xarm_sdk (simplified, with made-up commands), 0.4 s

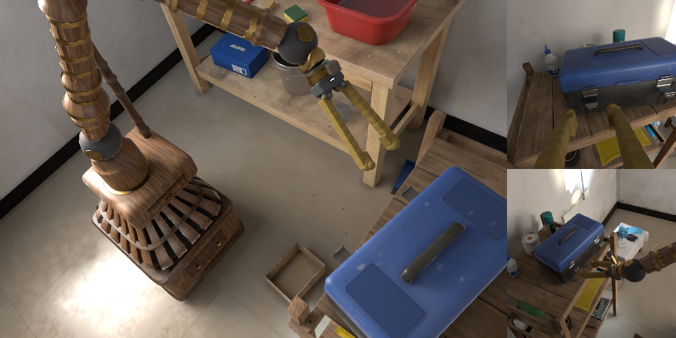R 927 332 165, 81 -16 -57, -20 -98 0, 60. Camera 1154 -179 955, -47 32 -82, 75 64 -18
arm.set_servo_cartesian([926.7, 331.7, 165.1, -179.6, -55.3, -11.8])
arm.set_gripper_position(366)

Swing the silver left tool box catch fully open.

arm.set_servo_cartesian([901.7, 336.8, 195.3, -179.7, -55.0, -11.8])
